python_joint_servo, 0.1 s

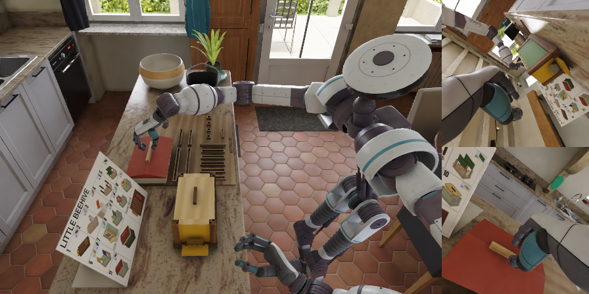R joints 86 42 -60 81 48 -73 41, 900 -299 1075, 0 0 -100, 99 -12 0, 26, tips 22 35 153, 30 81 155, 6 81 154. L joints 69 94 -85 126 -122 -42 96, 575 343 1152, 96 -13 24, 15 99 -7, 26, tips 21 -35 153, 29 -81 154, 6 -81 155. Torso joints 520. Base. Camera 712 767 1986, -12 -74 -66, -99 14 2
right.servo_j([1.509, 0.738, -1.053, 1.410, 0.844, -1.282, 0.710])
right.gripper.move(0.026)
right.move_thumb(0.022, 0.035, 0.153)
right.move_index(0.030, 0.081, 0.155)
right.move_middle(0.006, 0.081, 0.154)
left.servo_j([1.205, 1.636, -1.488, 2.196, -2.122, -0.736, 1.673])
left.gripper.move(0.026)
left.move_thumb(0.021, -0.035, 0.153)
left.move_index(0.029, -0.081, 0.154)
left.move_middle(0.006, -0.081, 0.155)
torso.move(0.520)
base.move(0.000, 0.000, 0.000)

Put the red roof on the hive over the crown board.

right.servo_j([1.502, 0.738, -1.054, 1.409, 0.840, -1.276, 0.712])
right.move_index(0.030, 0.080, 0.155)
left.move_thumb(0.021, -0.034, 0.154)
left.move_index(0.029, -0.080, 0.154)
